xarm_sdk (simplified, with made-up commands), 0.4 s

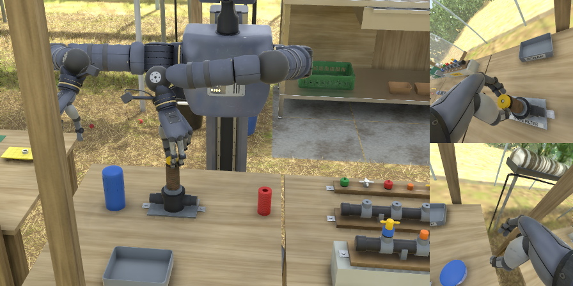R 490 -418 216, 20 24 -95, 77 -64 0, 56, tips 15 12 125, 24 82 125, 6 82 125, -10 40 66, -22 39 60. L 484 -137 166, 0 0 -100, -85 -53 0, 34, tips 15 -22 124, 24 -71 125, 6 -71 125, -10 -43 56, -22 -42 51. Base. Camera 1762 42 930, -87 -4 -49, -5 100 0
right.set_servo_cartesian([489.9, -417.7, 216.4, -179.9, -18.0, 50.2])
right.set_gripper_position(492)
right.move_thumb(15.2, 11.6, 124.6)
right.move_index(23.6, 82.4, 125.4)
right.move_middle(6.5, 81.9, 124.9)
right.move_ring(-9.9, 40.0, 66.4)
right.move_little(-21.7, 38.9, 59.9)
left.set_servo_cartesian([484.0, -136.9, 166.2, -179.8, 0.0, -58.1])
left.set_gripper_position(300)
left.move_thumb(14.5, -22.1, 124.3)
left.move_index(23.8, -70.8, 125.0)
left.move_middle(6.4, -71.2, 125.4)
left.move_ring(-9.9, -43.1, 55.7)
left.move_little(-21.6, -41.5, 50.7)
base.move(0.0, 0.0, 0.0)

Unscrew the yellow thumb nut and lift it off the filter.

right.set_servo_cartesian([489.6, -417.6, 216.7, -179.9, -18.0, 50.2])
right.set_gripper_position(496)
right.move_thumb(15.3, 11.2, 124.6)
right.move_index(24.0, 82.5, 125.5)
right.move_middle(6.4, 82.1, 124.9)
right.move_ring(-9.8, 40.0, 65.8)
right.move_little(-21.1, 39.4, 59.2)
left.set_servo_cartesian([483.6, -136.3, 166.0, -179.8, 0.0, -64.6])
left.set_gripper_position(320)
left.move_thumb(14.7, -21.4, 124.3)
left.move_index(23.7, -72.2, 125.0)
left.move_middle(6.4, -72.5, 125.4)
left.move_ring(-9.8, -40.8, 62.4)
left.move_little(-21.2, -39.9, 56.5)
base.move(-0.1, 0.0, 0.0)
